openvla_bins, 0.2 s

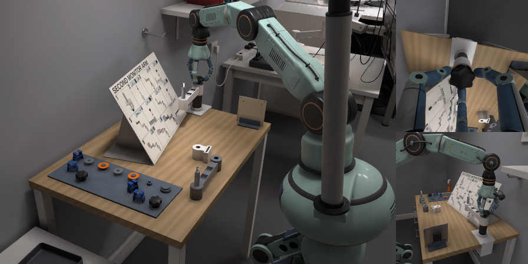R 1 -232 1668, -4 88 48, 69 37 -62, 48, tips 0 -31 147, 25 20 146, -28 16 146. Base. Camera 1529, 5 -88 -48

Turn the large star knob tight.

128 128 128 128 128 128 106 128 124 128 133 128 128 126 129 128 128 128 128
